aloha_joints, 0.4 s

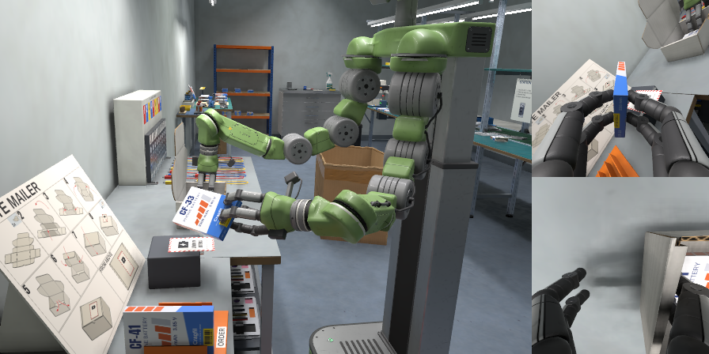R joints -4 20 38 56 117 144 41, 607 -185 29, 6 -9 -99, 11 99 -8, 95, tips 18 -56 147, 18 55 147, -18 56 147, -18 -56 147. L joints 52 4 52 49 118 -113 9, 572 421 177, 78 -60 -16, -54 -51 -67, 12, tips 19 14 146, 18 -14 146, -18 -14 146, -18 14 146. Torso joints 621. Base. Camera 639 1260 478, -16 -95 -26, -99 16 3
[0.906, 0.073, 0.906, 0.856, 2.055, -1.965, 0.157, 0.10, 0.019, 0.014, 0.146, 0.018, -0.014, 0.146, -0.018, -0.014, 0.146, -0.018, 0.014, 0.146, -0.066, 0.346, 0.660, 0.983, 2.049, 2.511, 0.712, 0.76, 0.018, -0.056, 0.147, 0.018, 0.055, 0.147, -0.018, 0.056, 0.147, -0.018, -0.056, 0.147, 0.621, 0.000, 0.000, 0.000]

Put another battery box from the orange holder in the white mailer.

[0.783, 0.049, 0.955, 0.933, 2.169, -2.245, 0.033, 0.00, 0.019, 0.001, 0.141, 0.018, 0.004, 0.138, -0.018, 0.005, 0.138, -0.018, -0.005, 0.138, -0.066, 0.346, 0.660, 0.983, 2.049, 2.511, 0.712, 0.76, 0.018, -0.056, 0.147, 0.018, 0.056, 0.147, -0.018, 0.056, 0.147, -0.018, -0.056, 0.147, 0.621, 0.000, 0.000, 0.000]
